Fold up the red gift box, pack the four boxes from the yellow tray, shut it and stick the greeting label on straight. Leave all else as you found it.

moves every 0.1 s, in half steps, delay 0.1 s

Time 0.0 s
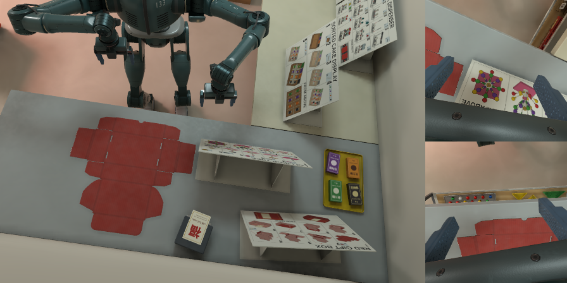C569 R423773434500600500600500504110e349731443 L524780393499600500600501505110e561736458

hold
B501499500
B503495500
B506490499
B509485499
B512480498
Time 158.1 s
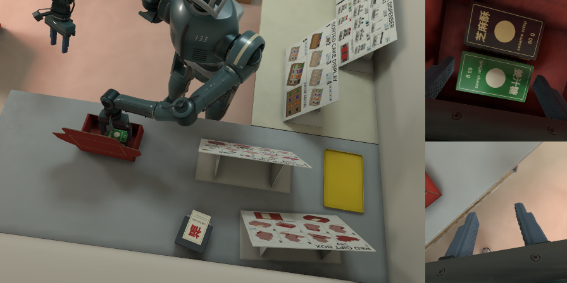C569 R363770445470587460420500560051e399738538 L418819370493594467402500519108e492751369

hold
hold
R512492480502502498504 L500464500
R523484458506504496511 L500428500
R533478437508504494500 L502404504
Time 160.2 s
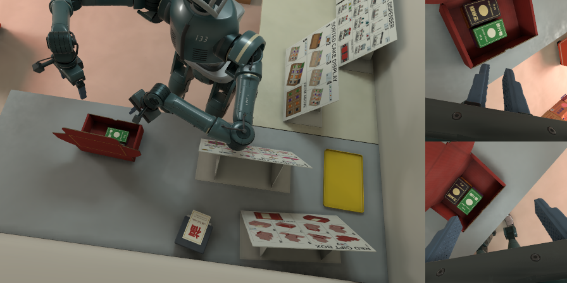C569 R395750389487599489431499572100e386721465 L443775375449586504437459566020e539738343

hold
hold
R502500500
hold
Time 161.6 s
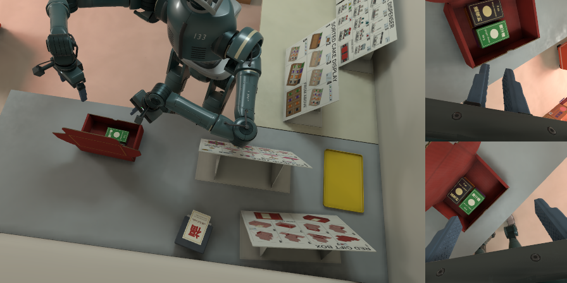C569 R395750386488598487427500568100e383721462 L445775374449586501433459562020e542739346

B501470550
B501467555
B501465559
R500500500 B502463562
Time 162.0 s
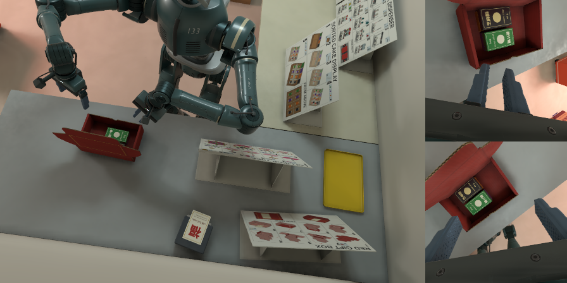C569 R397750376490598486418500557100e374721451 L448775372449586494425459552020e548739358

B502462564
B502461564
B501462563
B501464560
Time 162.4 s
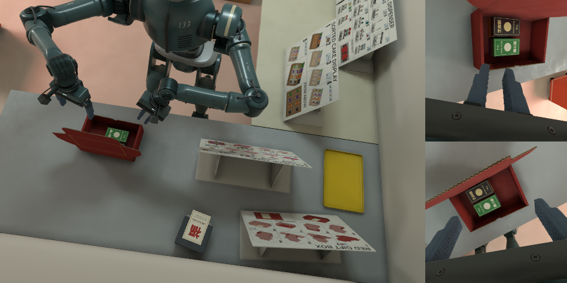C569 R402750365492598484409500541100e366721434 L452775370451586484417459537020e553739375

B501467556
B502470551
B501473545
B501478537
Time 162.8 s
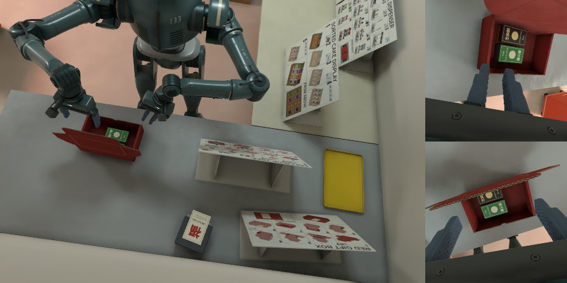C569 R407750357495598483404500528100e361721418 L456775370454586478412459525020e555739391

B500483529
B500488520
B500493511
hold
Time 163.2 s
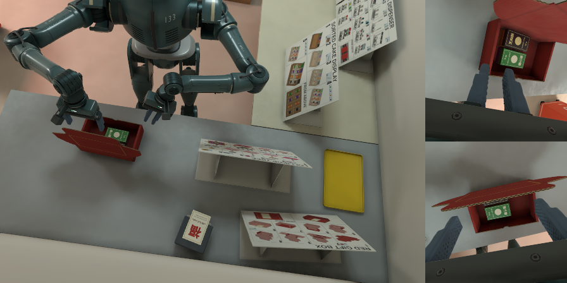C569 R410750353496598483402500518100e359721409 L458775369456586474410459517020e555739399

hold
hold
R498520488
R496540478500502500500
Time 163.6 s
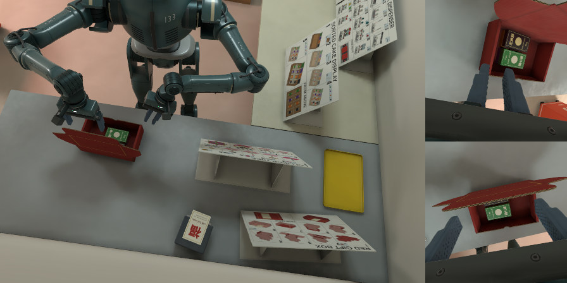C569 R411750352496598483402500518100e359721409 L459775369456586473410459517020e555739400

R496548480
R500540492
R502526504
R502514514
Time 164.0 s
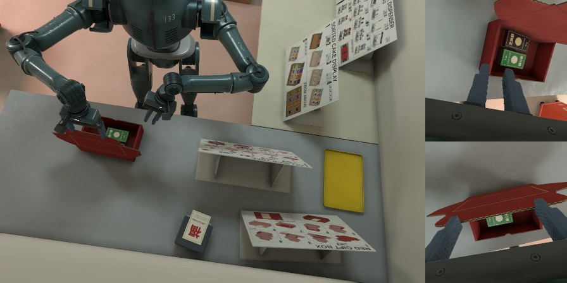C569 R410758349496598483402500519100e359725408 L458775369456586473410459516020e555739400

R502512520
R504512520
R504514520
R504516520
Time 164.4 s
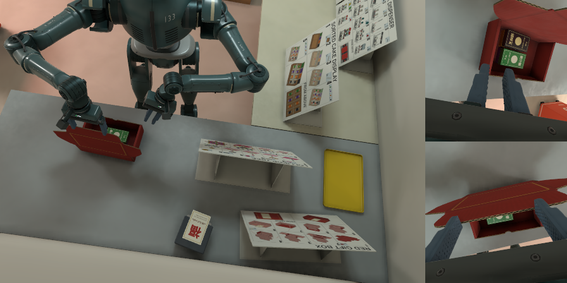C569 R411759353497598482402500519100e357726409 L458775369456586473410459517020e555739400

R502522516
R502526510
R500532508
R502538508
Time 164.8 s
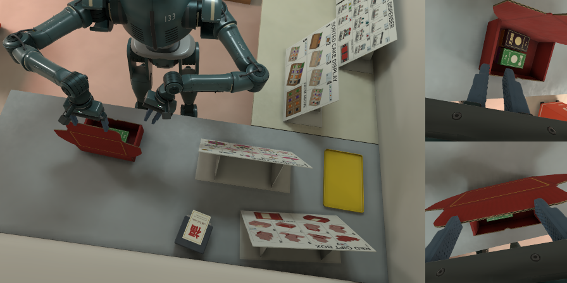C569 R411759356497598481402500519100e355726410 L458775370456586473410459517020e555739400

R504548524500500500500
R507558538496500502500
R507556536492500502500
R507546526488498502500
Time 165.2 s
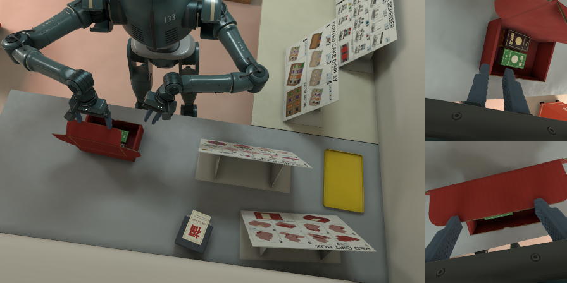C569 R412766362496598479402500519100e353729412 L458775369456586473410459516020e555739400

R504546516486498504500
R502546508484500504500
R500546500482500504500
R500544496482500504500
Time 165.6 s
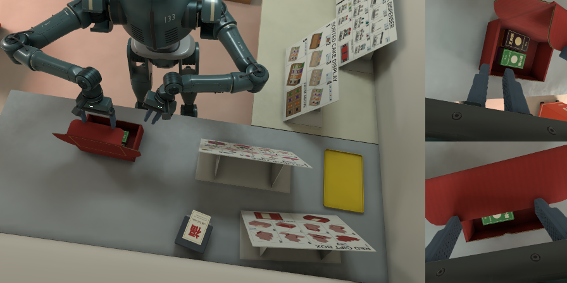C569 R413775365494595468402500519100e349733415 L458775369456586473410459517020e555739400

R498542492486500504500
R498532490490500504500
R500492498494500502500
R500450514498500500497e498474504
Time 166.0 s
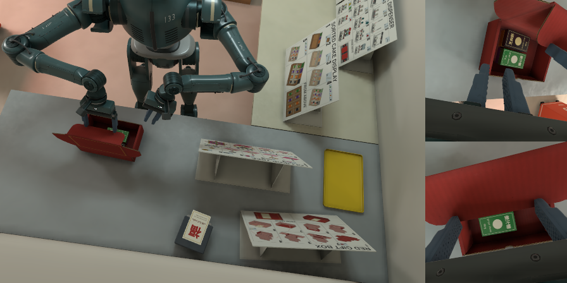C569 R413782364492591459402500519100e348736416 L458775369456586473410459517020e555739400

R501426534e492464510
R495430546500500498485e484466520
R473452541502500492500
R445474527502500486480
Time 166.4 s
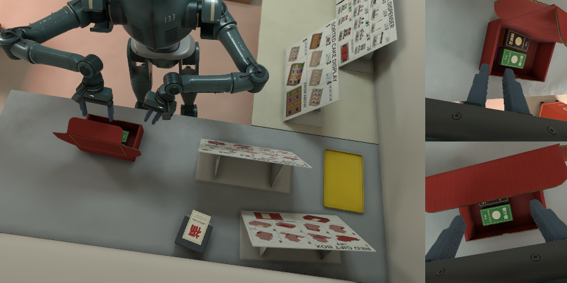C569 R412768371494591458402502519084e346731418 L458775369456586474410459517020e555739400

R426490517502500482500
R422494516504498480479
R422494514504498480500
R422494512502500482480 L502502496500500500493
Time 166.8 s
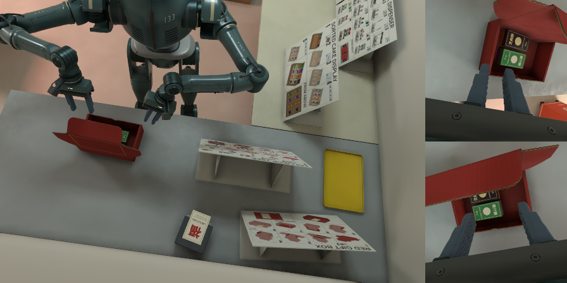C569 R397765374506592460403514518055e335733435 L458775369456586473410459517020e555739400

R424504506502498482500 L502512478502502504500
R428516495502496480483 L503524458504502508491
R432534481502492478500 L505532442506502510500
R433548471502490476486 L505534438508504510494
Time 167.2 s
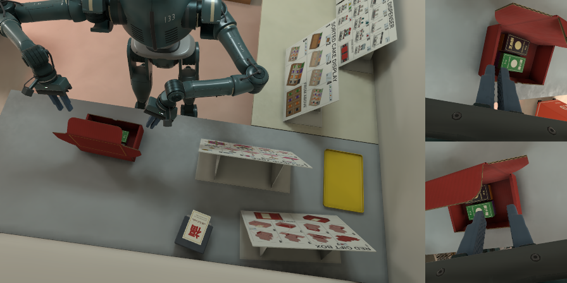C569 R382767374520590462405528516028e328736453 L459778364453585476412456517006e555741400

R435562463500488476500 L503534438506508510500
R437568457500486476489 L501532438504510510500
R441570455500486478500 L499530436502514510500
R443566457500486478493 L497530436500518508500
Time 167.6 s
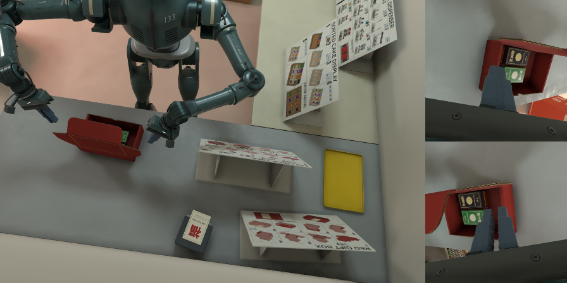C569 R369780366539585465411544508006e327738459 L460785351446582482416449520000e553747399

R451556465498488482500 L495526442500518508500
R461544473498492486500 L495522450500516506500
R480524484498496492500 L497512470500510504500
R494508494500498498500
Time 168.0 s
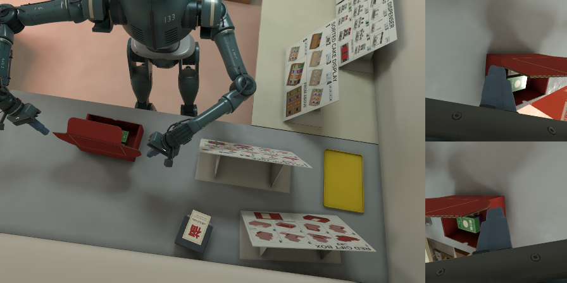C569 R360790360551580468416554502000e328741453 L459790340440580489421445528000e546752397

hold
L500500500498500500500
R500500500
hold
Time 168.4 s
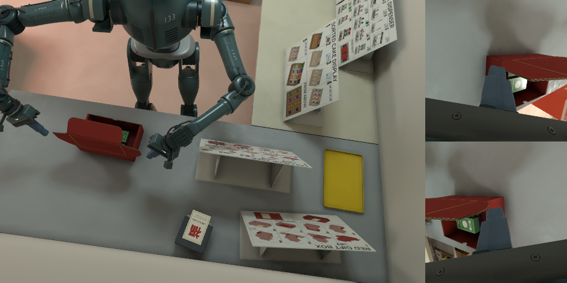C569 R360791359552579468417555501000e329741452 L459790339440579490423444530000e545753397

R502500500 L498500502
R520498496 L486498506
R536498491 L472498511
R538498491500498500500 L468498509
R528498493 L474500507
